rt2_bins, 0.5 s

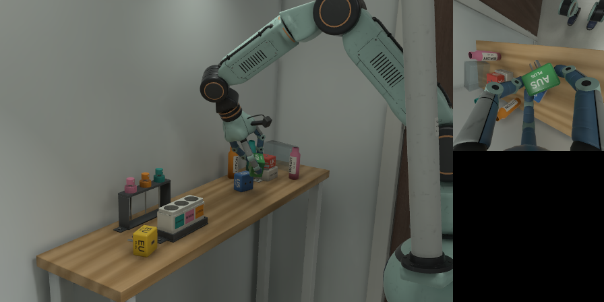R 464 62 107, -8 -54 -84, 18 82 -54, 39, tips 0 -13 148, 48 27 148, -12 8 147. Camera -473 1055 480, 70 -66 -25, -68 -73 3

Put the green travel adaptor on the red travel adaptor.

0 137 113 142 129 76 76 211 128 128 128 128 128 128 128 128 128
